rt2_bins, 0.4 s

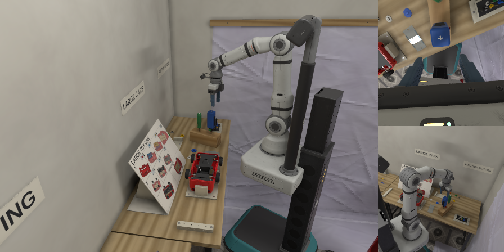R 433 51 291, -1 -1 -100, 18 -98 0, 64. Camera -390 1251 867, 58 -68 -45, -76 -64 -2

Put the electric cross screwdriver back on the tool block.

1 128 128 128 128 128 128 107
